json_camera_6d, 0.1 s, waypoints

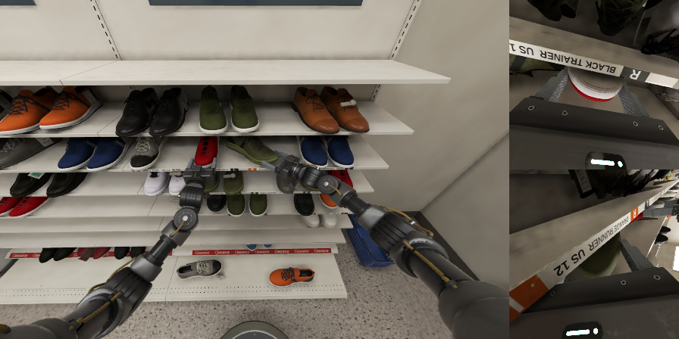R 73 -53 781, -78 -42 46, -62 52 -58, 88. L -229 -38 764, -3 -67 74, -100 2 -2, 89. Base. Head 0 42. Camera 1529, 0 -74 -67
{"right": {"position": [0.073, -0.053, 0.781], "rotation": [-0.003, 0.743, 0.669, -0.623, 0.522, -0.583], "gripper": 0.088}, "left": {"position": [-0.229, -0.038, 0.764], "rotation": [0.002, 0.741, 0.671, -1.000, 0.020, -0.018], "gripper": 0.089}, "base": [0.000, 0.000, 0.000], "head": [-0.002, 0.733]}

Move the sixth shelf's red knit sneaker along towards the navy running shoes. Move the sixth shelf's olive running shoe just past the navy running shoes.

{"right": {"position": [0.066, -0.045, 0.772], "rotation": [-0.003, 0.743, 0.669, -0.694, 0.480, -0.536], "gripper": 0.079}, "left": {"position": [-0.229, -0.032, 0.758], "rotation": [-0.011, 0.742, 0.670, -0.999, 0.013, -0.030], "gripper": 0.079}, "base": [0.000, 0.000, 0.000], "head": [0.013, 0.729]}
